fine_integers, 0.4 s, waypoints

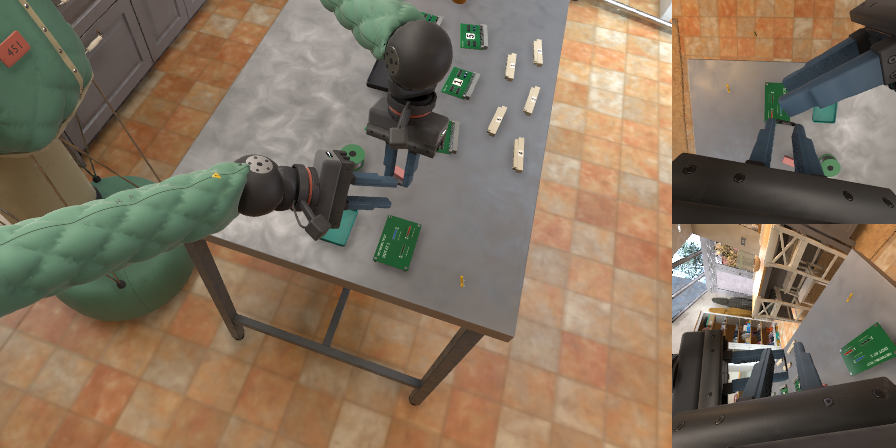R 913 -257 209, 90 33 -30, -10 -51 -85, 26. L 931 -211 200, 3 -21 -98, -93 34 -10, 22. Camera 896 -697 830, -7 51 -86, 98 17 2
91260,-25668,20885,-18987,7543,-11208,2605,93057,-21146,19989,17243,-24937,2937,2226

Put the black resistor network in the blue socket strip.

92257,-23245,19885,-19018,7567,-11103,656,93103,-21182,20072,17244,-24933,2938,1951
